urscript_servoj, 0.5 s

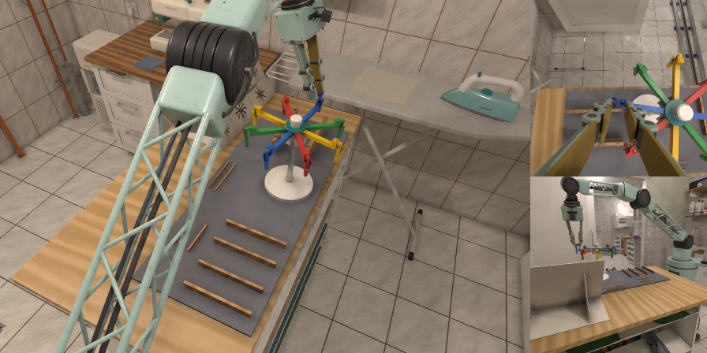R joints 4 55 37 -19 93 106, 1025 -180 1138, -10 -33 -94, -94 34 -2, 26. Torso joints 60. Base. Camera 70 -247 1726, 68 15 -72, 24 -97 3
servoj([0.0671, 0.9599, 0.6387, -0.3397, 1.6184, 1.8512])
rq_move(217)
set_torso([0.060])
set_base([0.000, 0.000, 0.0000])

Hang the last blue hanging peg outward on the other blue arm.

servoj([0.0681, 0.9679, 0.6332, -0.3354, 1.6293, 1.8555])
rq_move(255)
set_base([0.000, 0.000, 0.0002])
